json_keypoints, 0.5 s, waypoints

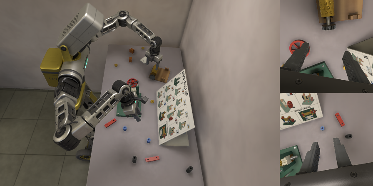R 427 -321 325, 41 -11 -90, -8 -99 9, 29. L 520 180 177, 0 0 -100, 80 -60 0, 68. Base. Camera 393 -799 1166, 4 59 -80, 100 2 6
{"right": {"points": [377.6, -307.8, 433.1, 428.9, -296.8, 322.4, 425.1, -345.3, 326.6]}, "left": {"points": [520.3, 180.2, 296.8, 555.5, 153.4, 176.8, 485.1, 206.6, 176.7]}, "base": [0.0, 0.0, 0.000]}

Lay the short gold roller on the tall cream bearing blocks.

{"right": {"points": [378.2, -307.8, 433.0, 429.5, -297.0, 322.3, 425.6, -345.4, 326.6]}, "left": {"points": [557.7, 267.0, 236.8, 599.1, 251.6, 116.8, 516.3, 282.1, 116.7]}}
